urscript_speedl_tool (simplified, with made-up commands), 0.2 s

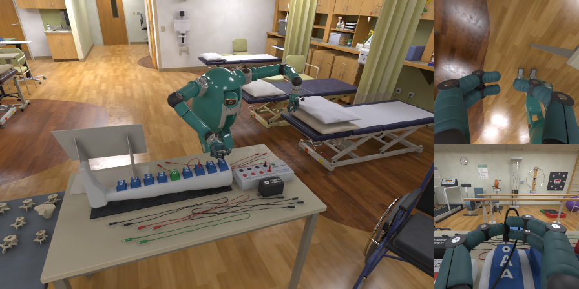R 46 699 1129, 31 -3 -95, -95 -6 -31, 2, tips 0 -11 129, 12 8 130, -12 9 130. L 586 717 1811, 0 100 0, -74 0 -67, 18, tips 0 18 129, 12 -17 131, -12 -17 131. Base. Camera 912, 1 49 87, 100 -2 0

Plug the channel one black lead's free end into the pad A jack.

right: speedl(in_tool([-0.030, -0.002, 0.004, 0.00, 0.00, 0.00]), a=5)
right: rq_move(255)
right: set_thumb([0.000, 0.000, 0.000])
right: set_index([0.000, 0.000, 0.000])
right: set_middle([0.000, 0.000, 0.000])
left: speedl(in_tool([0.000, 0.000, 0.000, 0.00, 0.00, 0.00]), a=5)
left: rq_move(218)
left: set_thumb([0.000, 0.000, 0.000])
left: set_index([0.000, 0.000, 0.000])
left: set_middle([0.000, 0.000, 0.000])
set_base([0.000, 0.000, 0.00])
